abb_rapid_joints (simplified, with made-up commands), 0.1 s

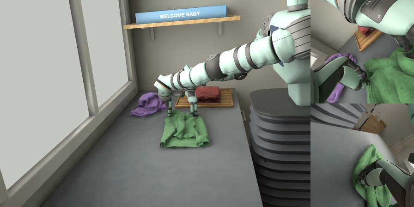R joints 30 35 -25 96 106 -101 -32, 424 -153 796, 0 0 -100, -14 99 0, 0, tips 13 41 104, 17 53 105, 3 51 105. L joints 80 -11 -60 11 112 -56 -44, 542 -156 798, 0 0 -100, -18 98 0, 0, tips 11 -27 104, 17 -39 104, 6 -40 105. Torso joints 250. Base. Camera 323 1092 1290, 21 -92 -32, -98 -19 -9
T_ROB_R: MoveAbsJ [29.9,34.8,-25.1,95.7,105.7,-100.7,-32.4], v10, fine, tool0;
T_ROB_R: g_MoveTo 0.0;
T_ROB_R: Set_thumb [12.6,40.7,104.1];
T_ROB_R: Set_index [17.4,53.3,105.2];
T_ROB_R: Set_middle [3.0,51.0,105.2];
T_ROB_L: MoveAbsJ [80.5,-11.5,-59.7,11.1,111.9,-56.4,-44.5], v10, fine, tool0;
T_ROB_L: g_MoveTo 0.0;
T_ROB_L: Set_thumb [11.5,-26.8,104.4];
T_ROB_L: Set_index [17.0,-38.5,104.2];
T_ROB_L: Set_middle [5.8,-40.3,104.9];
Set_torso [250.5];
Set_base [0.0,0.0,0.0];

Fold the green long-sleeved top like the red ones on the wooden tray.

T_ROB_R: MoveAbsJ [29.6,35.9,-24.9,97.9,105.7,-100.5,-30.4], v100, fine, tool0;
T_ROB_R: Set_thumb [14.9,59.2,95.3];
T_ROB_R: Set_index [17.0,40.2,100.6];
T_ROB_R: Set_middle [3.6,42.5,101.9];
T_ROB_L: Set_thumb [15.1,-49.0,95.9];
T_ROB_L: Set_index [16.3,-27.3,98.4];
T_ROB_L: Set_middle [4.2,-33.8,100.9];
